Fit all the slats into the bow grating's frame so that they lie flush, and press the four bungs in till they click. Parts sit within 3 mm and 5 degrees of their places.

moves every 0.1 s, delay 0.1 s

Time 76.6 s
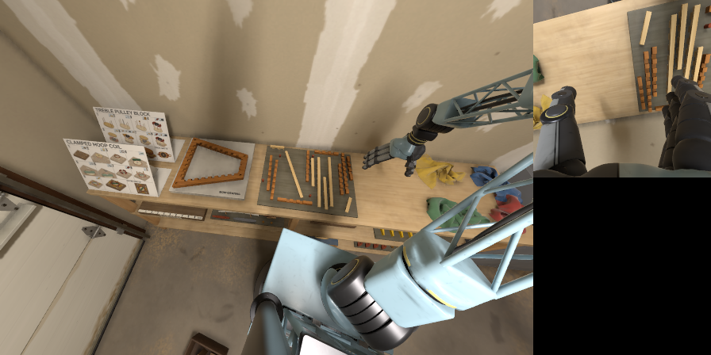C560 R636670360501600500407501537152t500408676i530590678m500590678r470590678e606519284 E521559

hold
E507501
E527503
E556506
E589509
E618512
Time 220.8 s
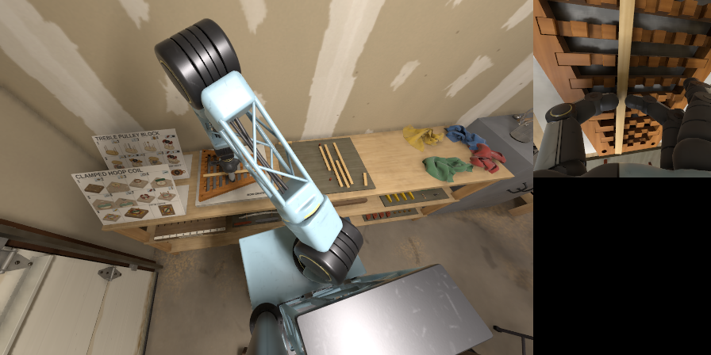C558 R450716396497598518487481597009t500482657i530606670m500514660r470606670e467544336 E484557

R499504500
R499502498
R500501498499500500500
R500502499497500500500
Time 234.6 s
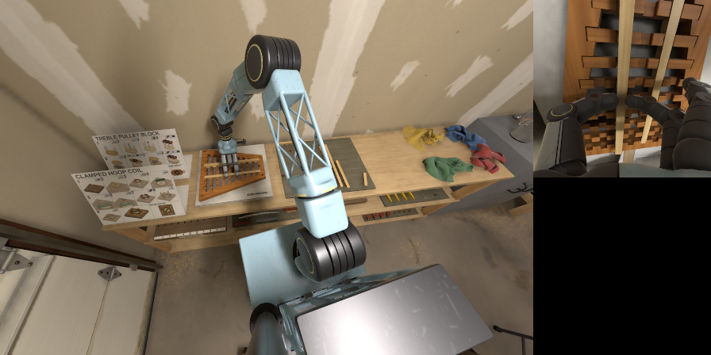C558 R446716413503599486512485402009t500483658i530605671m500514660r470605671e501560373 E484557

R500504500
R501504501
R500503500
R500503501
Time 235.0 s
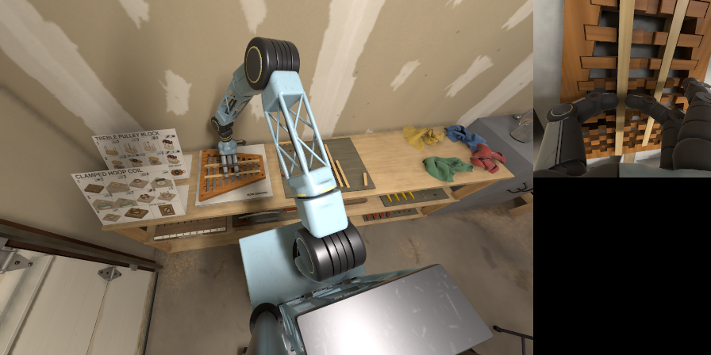C558 R446717413503599486512485402009t500483658i530605671m500514660r470605671e501561373 E484557

R500502502501500500500
R501503501504500500500
R501504498506500501500
R501503498505500501500
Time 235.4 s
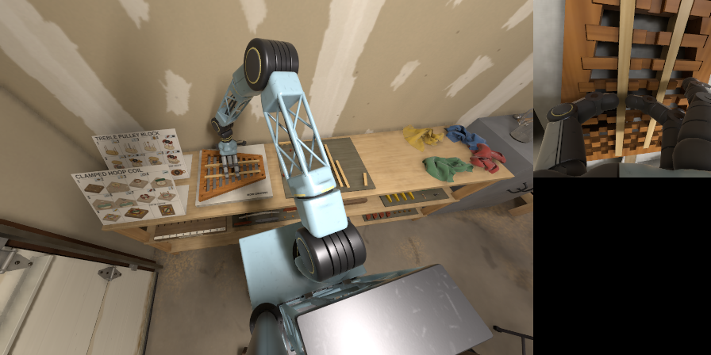C558 R446718414502599488512488402009t500483658i530605671m500515660r470605671e500561373 E484557

hold
R500500500
hold
Rt500502499
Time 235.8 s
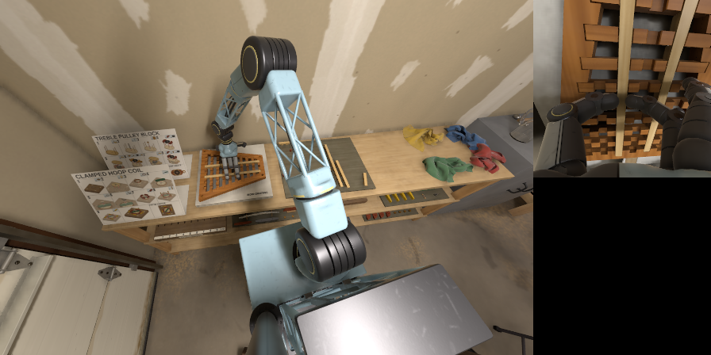C558 R446719413502600492513492401009t500483658i530605671m500515660r470605671e499560372 E484557

Rt500501499m500498499
Rt500499500m500501500
hold
Rt500498500m500502500
Rt500497500i500507496m500503500r500507495
Ri500513492r500513491
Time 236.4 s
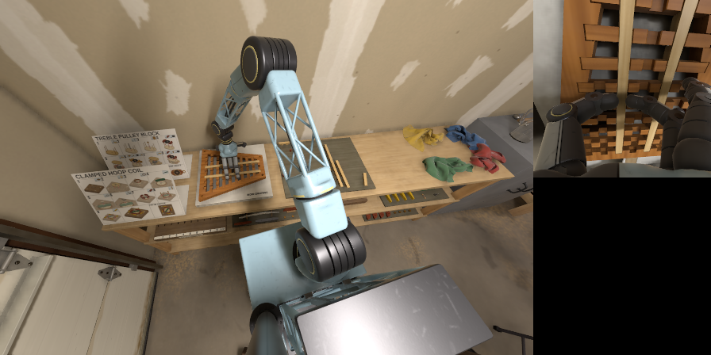C558 R446719413502600492513492401010t500482658i530605671m500516660r470605671e499560372 E484557

Ri500515490r500515489
Ri500511492r500512491
R501494500i500508494r500508494
R502485500i500505496r500505496
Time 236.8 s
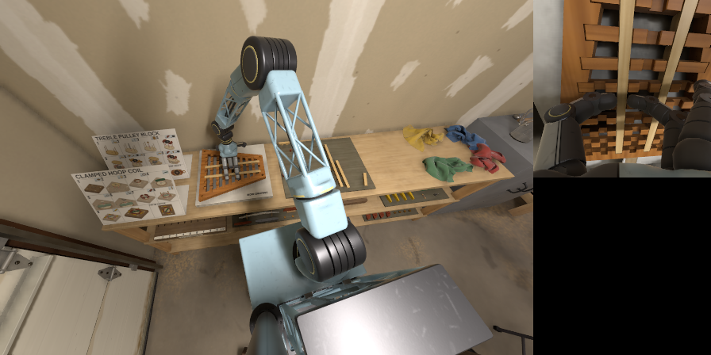C558 R446719413502600492513492401015t500480658i530619662m500518660r470620661e499560372 E484557

R510476499500503500500i500503497
R522473498500506500500i500501499
R540478497500511500500i500503497
R555488495499515500500i500503497
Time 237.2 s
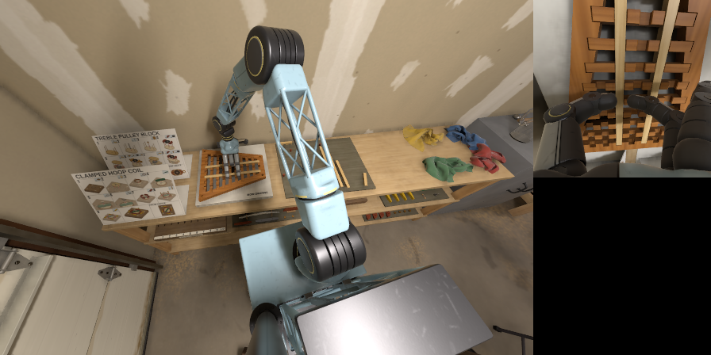C558 R451711413501600492508492401015t500480658i530621660m500518660r470624657e503553368 E484557

R564494494499517500500i500504496
R567496495499517500500e532481492
R567496494499518499500e532482491
R566496494499518499500e534485492
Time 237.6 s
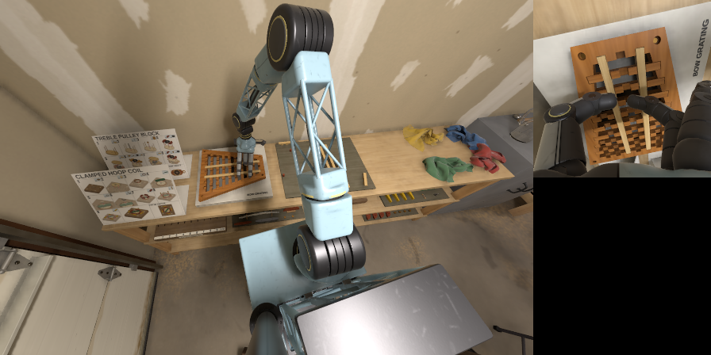C558 R476707411499600492486492401015t500480658i530621660m500518660r470624657e517543365 E484557

R567496494499518500500e536486493
R567497495499517500500
R567497495499518500500
R566498494500518500500
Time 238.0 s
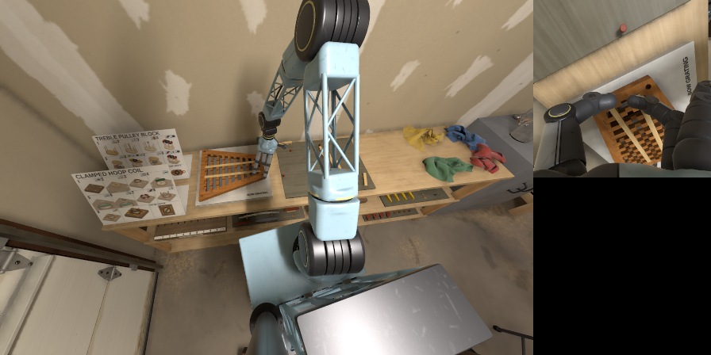C558 R507706407497600492458491410015t500480658i530621660m500518660r470624657e536537361 E484557

R567498494500518500500
R567499494500517500500
R567500494499518500500e534497492
R567500494499518499500
